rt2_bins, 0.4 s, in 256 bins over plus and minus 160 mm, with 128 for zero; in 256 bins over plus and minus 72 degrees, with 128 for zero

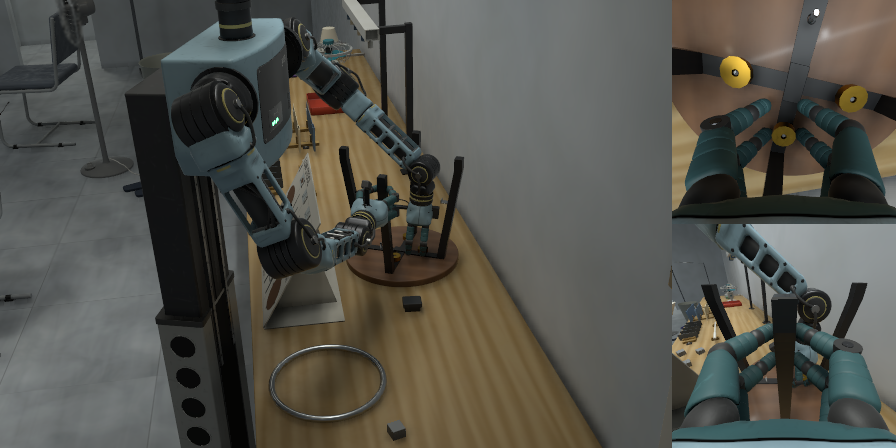R 272 281 251, 16 99 0, 99 -16 0, 13, tips 19 -14 129, 19 15 130, -19 15 130, -19 -14 130. L 336 416 43, -10 -1 -100, -4 100 0, 26, tips 19 21 131, 19 -21 131, -19 -21 131, -19 21 131. Base. Camera 531 -1342 1025, -20 87 -46, 98 20 -5

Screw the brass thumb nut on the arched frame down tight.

0 128 128 128 128 128 128 255 128 130 126 128 126 123 128 127 123 128 130 123 129 123 128 128 128 167 219 128 122 128 128 134 128 128 133 129 128 123 129 128 128 128
